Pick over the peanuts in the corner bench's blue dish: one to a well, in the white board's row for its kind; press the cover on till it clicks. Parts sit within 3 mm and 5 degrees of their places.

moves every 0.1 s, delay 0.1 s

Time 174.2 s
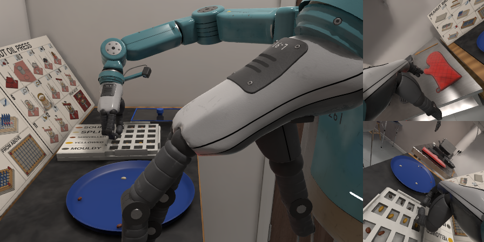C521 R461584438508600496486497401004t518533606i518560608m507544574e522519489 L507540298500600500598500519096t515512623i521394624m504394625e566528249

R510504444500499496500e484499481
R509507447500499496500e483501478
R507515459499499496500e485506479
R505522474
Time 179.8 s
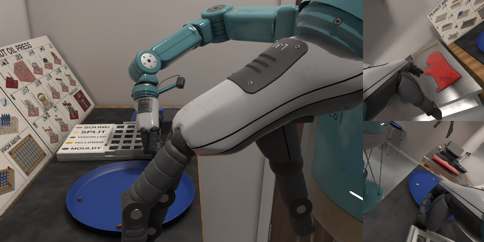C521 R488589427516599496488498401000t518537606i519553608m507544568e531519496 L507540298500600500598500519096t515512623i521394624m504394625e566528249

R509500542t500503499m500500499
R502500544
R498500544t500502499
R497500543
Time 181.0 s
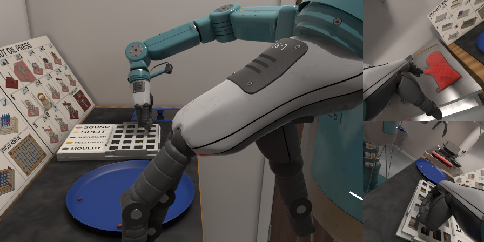C521 R477589467516599496489498401000t518537606i519553608m506544568e534519498 L507540298500600500598500519096t515512623i521394624m504394625e566528249

R477500498
R484501498m500500499
R490502499
R495502500m501500500
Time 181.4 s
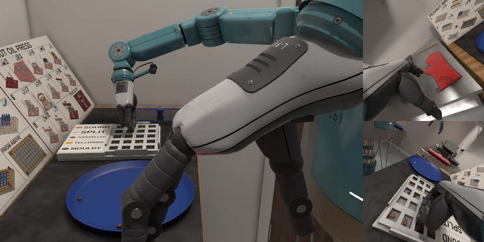C521 R467589466516599496489498401000t518537606i519553608m506544568e525521491 L507540298500600500598500519096t515512623i521394624m504394625e566528249

Rm500500501
R500500500
hold
hold
R500504500
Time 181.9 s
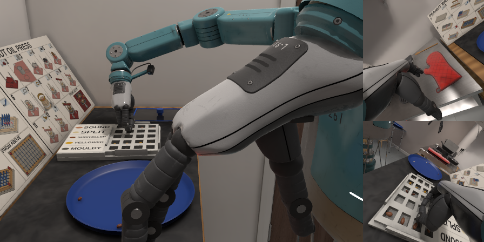C521 R466589466516599496488498401000t518537606i519553608m506544568e524521490 L507540298500600500598500519096t515512623i521394624m504394625e566528249

R500508500t500501499
R500507500t500501500i500499500
Rt500499500i500501500
Rt500498500i500502500
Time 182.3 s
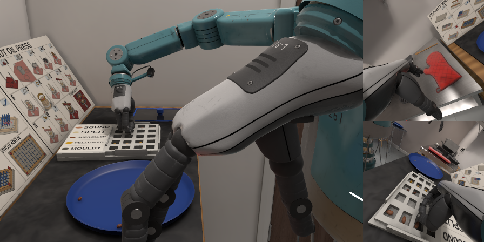C521 R466591466516599496488498401000t518537606i519553608m506544568e523522489 L507540298500600500598500519096t515512623i521394624m504394625e566528249

Rt500497500i500503500
Rt500495500i499506500m500500501
Ri499506500
hold
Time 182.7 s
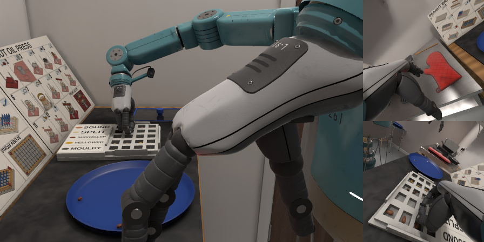C521 R466591466516599496488498401000t518535606i519556608m506544568e523522489 L507540298500600500598500519096t515512623i521394624m504394625e566528249

R500499500
R500494500t500501500
R501489499m500500502
R504486492500498500500
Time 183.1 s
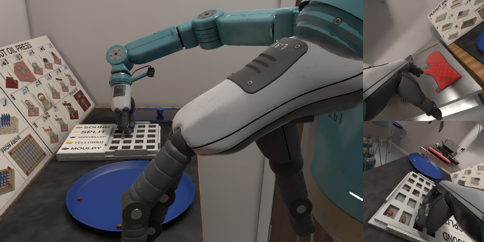C521 R466591466516599496488498401005t518532606i518561608m506544569e523522490 L507540298500600500598500519096t515512623i521394624m504394625e566528249

R508486482500496500500m500500502
R514489465500492500500m500500502e504490504
R520493451500488500500m500500502e501490501
R523495444500486500500m500500502e496494497
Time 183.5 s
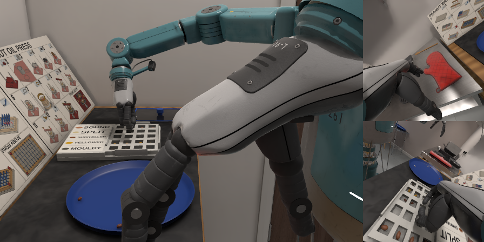C521 R469585459516599498495499400004t518533606i518561608m506543571e526518492 L507540298500600500598500519096t515512623i521394624m504394625e566528249

R523497443500486500500m500500502e494496494
R523498443499486500500m500500502e490497490
R524499444499486499500e484497484
R524501444499486499500e482497480
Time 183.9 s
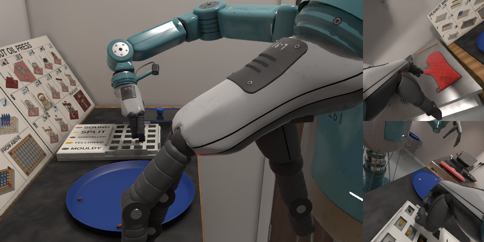C521 R478584435516599502515499401004t518533606i518561608m506543574e523516489 L507540298500600500598500519096t515512623i521394624m504394625e566528249

R523503444499487500500e480500477
R523504444499487500500e478501472
R523507447500487500500e477502467
R518514459500490500500
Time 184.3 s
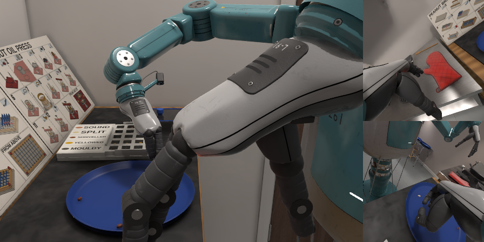C521 R488585411516599504535499406004t518533606i518561608m506543574e514516479 L507540298500600500598500519096t515512623i521394624m504394625e565529249

R512521474499494500500
R505516488499497500500
R501507496
hold
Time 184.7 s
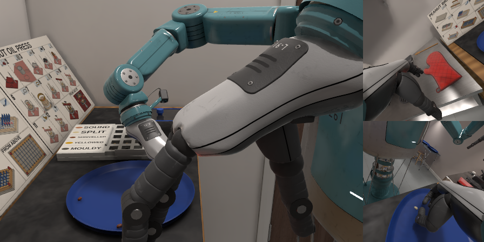C521 R493591398516599506545499411004t518533606i518561608m506543574e508519470 L507540298500600500598500519096t515512623i521394624m504394625e566528249

hold
hold
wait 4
R505504503500498500500
R510508505500497500500
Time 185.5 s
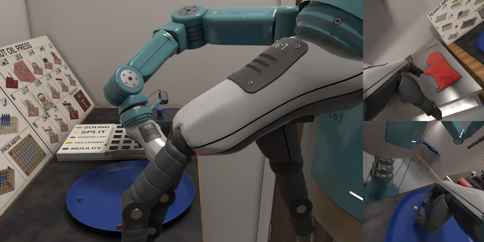C521 R493591398515599506545498411004t518533606i518561608m506543574e508519470 L507540298500600500598500519096t515512623i521394624m504394625e566528249

R509509504
R504508501
R500508500
R499508500
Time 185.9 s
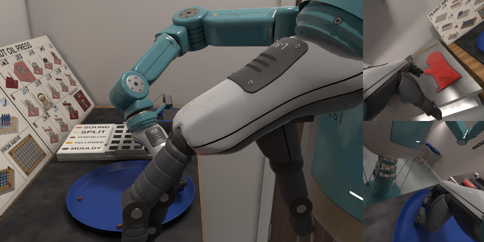C521 R496595399515599506547498412004t518533606i518561608m506543574e509521471 L507540298500600500598500519096t515512623i521394624m504394625e566528249

R500505500
Rt500500501
hold
Rt500502501i500498500
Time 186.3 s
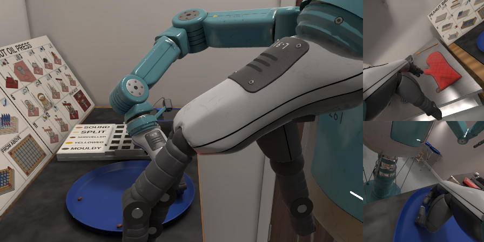C521 R496596399515599506547498412004t518533606i518561608m506543574e509522471 L507540298500600500598500519096t515512623i521394624m504394625e566528249

Rt500504501i501495500
hold
Ri501495501
Ri500496501
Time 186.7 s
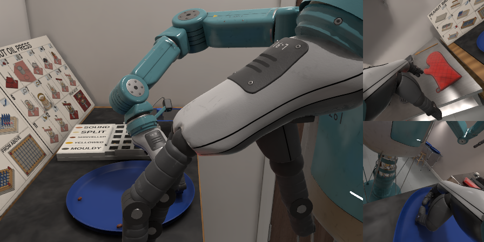C521 R496596399515599506547498412000t518536606i519557608m506543574e509522471 L507540298500600500598500519096t515512623i521394624m504394625e566528249

Rt500497500i499500500
Rt500499499i500499499m500500499
Rt500500499m500500497
Rt500502500i500498500
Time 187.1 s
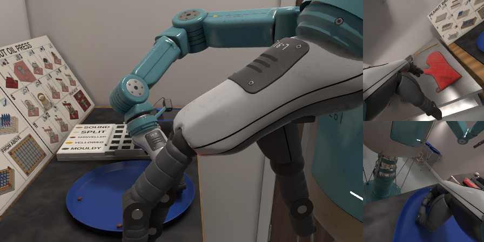C521 R496596399515599506547498412000t518536605i519555607m506543574e509522471 L507540298500600500598500519096t515512623i521394624m504394625e566528249

Ri500498500m500500497
Rm500500497
R500500501
R500497501m500500497
